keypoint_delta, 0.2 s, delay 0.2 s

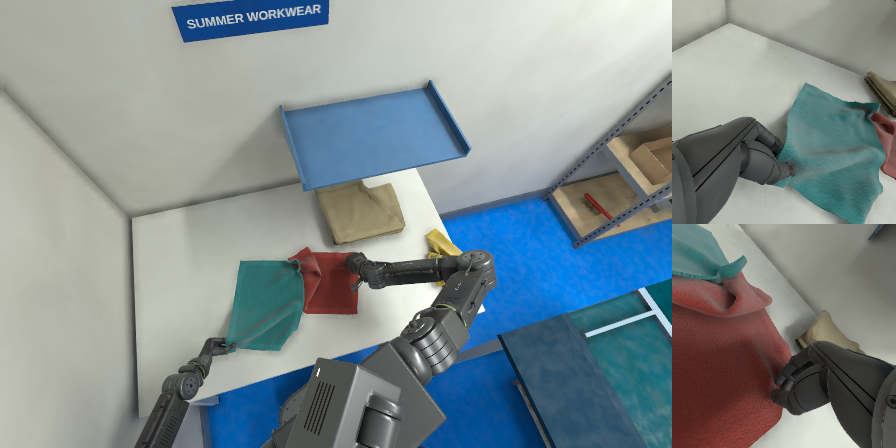R 123 1200 450, -2 100 4, -50 -4 86, 5, tips 13 32 104, 17 50 105, 4 49 105, -11 45 102, -24 45 92. L -261 1155 176, 78 57 27, 53 -38 -75, 0, tips 13 -34 105, 19 -46 107, 4 -43 107, -10 -38 102, -23 -40 92. Base. Camera 1214, 5 88 47, 100 -6 0

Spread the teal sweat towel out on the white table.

R518502494502501493499501501t499498501i500499500m500500500r500500500l500500500 L500500500t501482493i498514494m500508496r500499500l500499500 B500500500
